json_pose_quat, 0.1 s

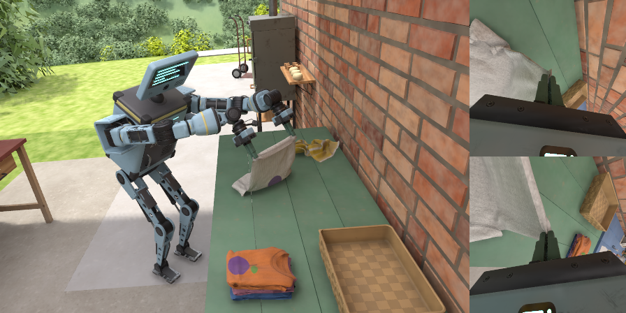R 722 -21 1012, 57 -11 -82, 80 -15 58, 3. L 767 267 1012, 56 -10 -82, 81 -13 57, 3. Base. Camera 1494 -1178 1717, -54 71 -45, 82 57 -9
{"right": {"position": [0.722, -0.021, 1.012], "rotation": [0.234, 0.734, 0.608, 0.194], "gripper": 0.003}, "left": {"position": [0.767, 0.267, 1.012], "rotation": [0.229, 0.727, 0.618, 0.191], "gripper": 0.003}, "base": [0.000, 0.000, 0.000]}

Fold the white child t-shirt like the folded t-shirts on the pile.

{"right": {"position": [0.732, -0.024, 0.999], "rotation": [0.226, 0.736, 0.611, 0.184], "gripper": 0.000}, "left": {"position": [0.778, 0.263, 1.000], "rotation": [0.217, 0.731, 0.620, 0.184], "gripper": 0.000}}
